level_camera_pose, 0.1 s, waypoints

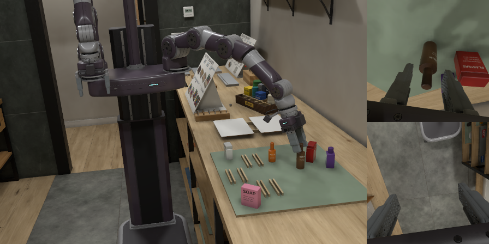R -374 389 1480, 0 100 0, 99 0 13, 94. L 393 609 1329, 27 93 -23, 63 0 77, 47. Base. Camera 705, -2 34 94, 100 7 0
R407597620500600500599500513094 L598652582527593477563500577047 B500500500

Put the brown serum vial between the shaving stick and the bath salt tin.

L598652582528593478563500578010 B501500500
